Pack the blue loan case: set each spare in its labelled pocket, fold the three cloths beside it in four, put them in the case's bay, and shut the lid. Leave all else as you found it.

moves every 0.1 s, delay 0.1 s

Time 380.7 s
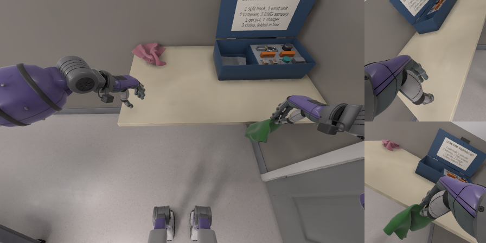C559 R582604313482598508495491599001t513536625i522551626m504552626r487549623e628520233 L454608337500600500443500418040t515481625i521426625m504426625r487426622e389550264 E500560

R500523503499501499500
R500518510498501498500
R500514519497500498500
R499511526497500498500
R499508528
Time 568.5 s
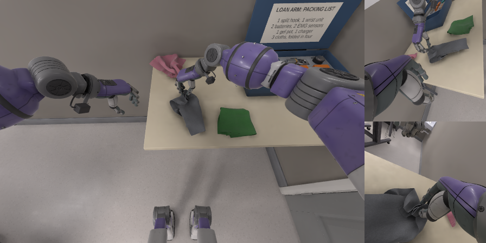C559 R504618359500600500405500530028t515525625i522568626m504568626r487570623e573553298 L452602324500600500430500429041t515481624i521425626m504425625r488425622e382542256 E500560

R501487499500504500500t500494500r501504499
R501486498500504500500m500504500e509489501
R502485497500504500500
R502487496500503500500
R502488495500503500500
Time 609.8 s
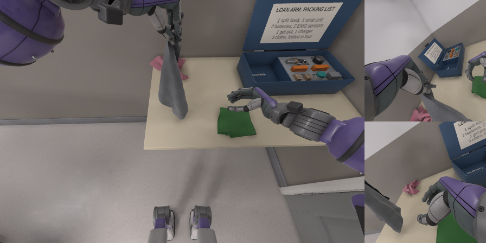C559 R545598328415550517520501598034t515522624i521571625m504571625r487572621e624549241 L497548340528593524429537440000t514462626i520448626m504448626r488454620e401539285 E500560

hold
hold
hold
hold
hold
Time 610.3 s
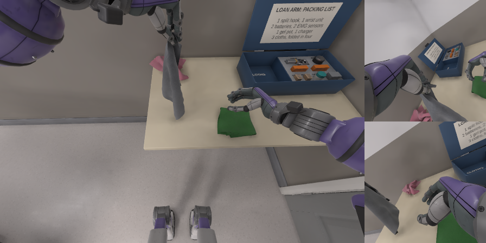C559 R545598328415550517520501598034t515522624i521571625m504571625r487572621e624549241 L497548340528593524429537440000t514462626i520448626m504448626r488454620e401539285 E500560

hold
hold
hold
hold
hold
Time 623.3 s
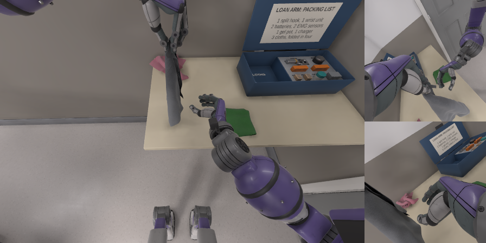C559 R513597326434542562569500573034t515522624i521571625m504571625r487572621e581597230 L494548330509600500400509499000t514462626i520448626m504448626r488454620e409525293 E500560

R491502507
R491501507e493503509
R492501507
R492501508
R492501507
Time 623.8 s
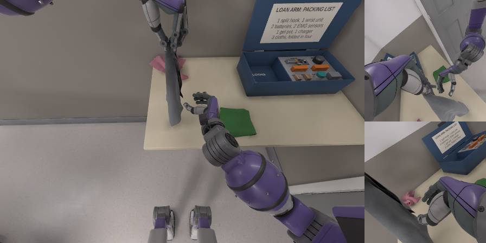C559 R509598330434542562569500573034t515522624i521571625m504571625r487572621e577599234 L494548330509600500400509499000t514462626i520448626m504448626r488454620e409525293 E500560

R493501508
R494500509
R495500509
R495499510
R495498510
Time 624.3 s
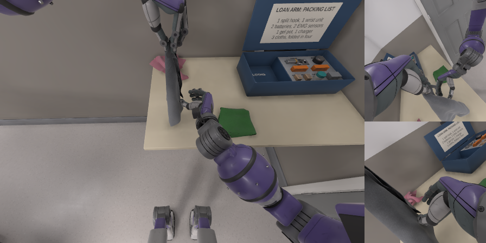C559 R505598334434542562569500573034t515522624i521571625m504571625r487572621e572600239 L494548330509600500400509499000t514462626i520448626m504448626r488454620e409525293 E500560

R495498510
R496498510e496500512
R497498509e498499511
R498498507
R498498505
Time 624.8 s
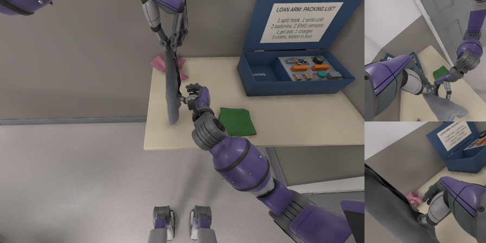C559 R503597340434542562569500573034t515522624i521571625m504571625r487572621e570599244 L494548330509600500400509499000t514462626i520448626m504448626r488454620e409525293 E500560

hold
hold
hold
hold
hold
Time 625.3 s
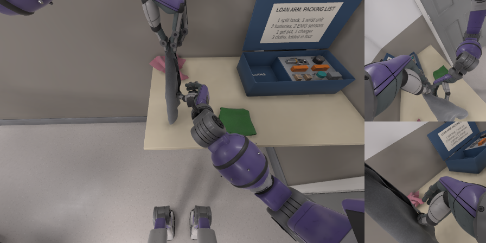C559 R502597341434542562569500573034t515522624i521571625m504571625r487572621e570599244 L494548330509600500400509499000t514462626i520448626m504448626r488454620e409525293 E500560

R500499501
R500499502
R499498503
R499498504
R499497504
R499497504
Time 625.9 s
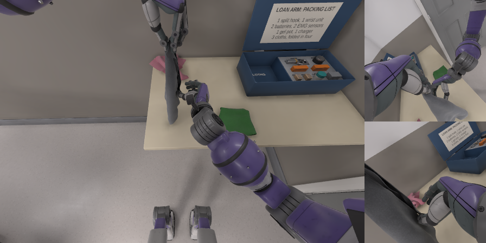C559 R502596342434542562569500573034t515522624i521571625m504571625r487572621e569599246 L494548330509600500400509499000t514462626i520448626m504448626r488454620e409525293 E500560

R499497503
R499498502
hold
hold
hold
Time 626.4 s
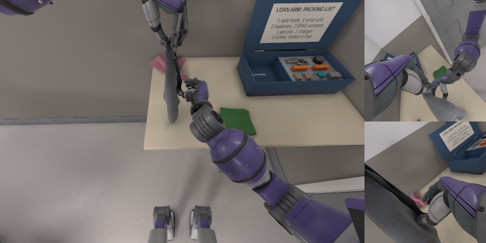C559 R502595343434542562569500573034t515522624i521571625m504571625r487572621e569599247 L494548330509600500400509499000t514462626i520448626m504448626r488454620e409525293 E500560

hold
Rt500503500i500497500m500497500r500497500
R499500499t500505500i500495500m500495500r500495500
R498500498i500495500
Rt500504500i500495500m500495500r500495500
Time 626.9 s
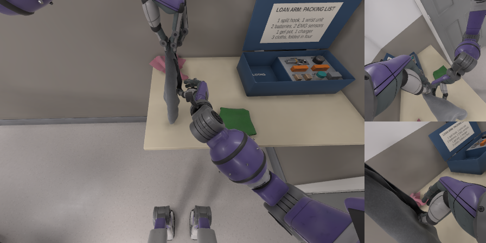C559 R501595343434542562569500573026t515526624i521567625m504567625r487568621e568599247 L494548330509600500400509499000t514462626i520448626m504448626r488454620e409525293 E500560

R499500499t500504500i500495500m500495500r500495500
R499500499t500504500i500495500m500495500r500495500
R499500498t500504500i500495500m500495500r500495500
R499500498t500504500i500495500m500495500r500495500
R498500498t500504500i500495500m500495500r500495500
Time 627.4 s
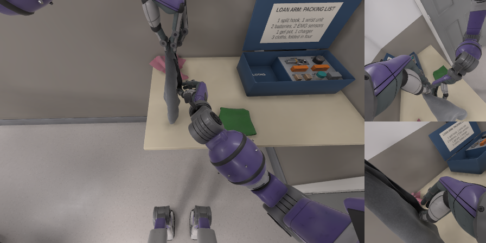C559 R501595342434542562569500573013t515531624i521559626m504560625r487560622e568599246 L494548330509600500400509499000t514462626i520448626m504448626r488454620e409525293 E500560

Rt500504500i500494500m500495500r500495500
R499500499t500504500i500494500m500495500r500495500
R499500499t500504500i500494500m500495500r500495500
Rt500504500i500494499m500495500r500495500
Rt500504500i500494498m500495500r500495500
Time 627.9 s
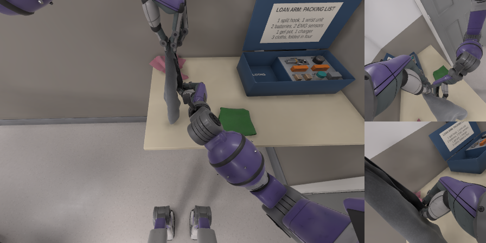C559 R500595341434542562569500573000t515537624i521551626m504552625r487553622e567600246 L494548330509600500400509499000t514462626i520448626m504448626r488454620e409525293 E500560

Rt500505500m500495500r500495500
Rt500506500m500496500r500496500
Rt500507499
Rt501507498m500497499
Rt502514495i499493498m501495497
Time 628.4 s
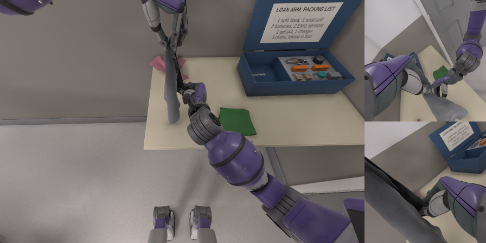C559 R500595341434542562569500573000t515538626i522551625m504549627r487547622e567600246 L494548330509600500400509499000t514462626i520448626m504448626r488454620e409525293 E500560

Rt502520492i498489496m501493496
Rt502521492m501493496
hold
hold
hold
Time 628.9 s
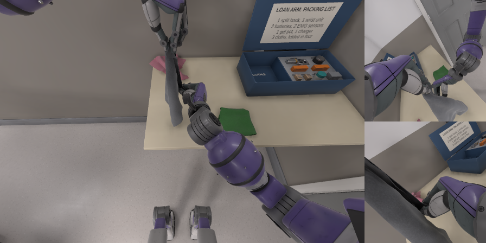C559 R500595341434542562569500573000t514539625i520550625m504549626r487547622e567600246 L494548330509600500400509499000t514462626i520448626m504448626r488454620e409525293 E500560

hold
hold
hold
hold
hold
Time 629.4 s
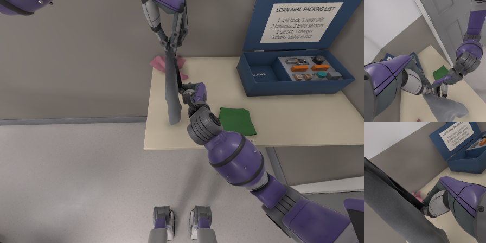C559 R500595341434542562569500573000t514539625i520550625m504549626r487547622e567600246 L494548330509600500400509499000t514462626i520448626m504448626r488454620e409525293 E500560

hold
hold
hold
hold
hold
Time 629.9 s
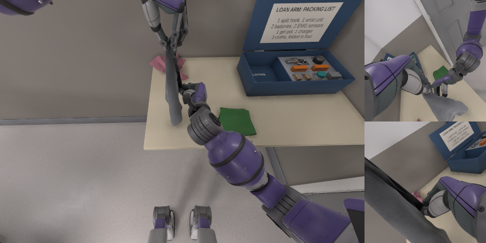C559 R500595341434542562569500573000t514539625i520550625m504549626r487547622e567600246 L494548330509600500400509499000t514462626i520448626m504448626r488454620e409525293 E500560

hold
hold
hold
hold
hold
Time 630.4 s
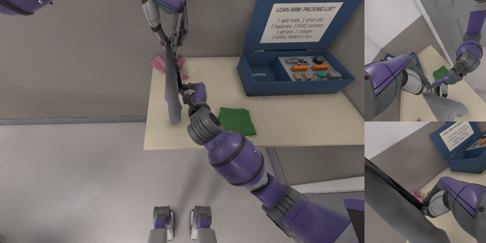C559 R500595341434542562569500573000t514539625i520550625m504549626r487547622e567600246 L494548330509600500400509499000t514462626i520448626m504448626r488454620e409525293 E500560

hold
hold
hold
hold
hold
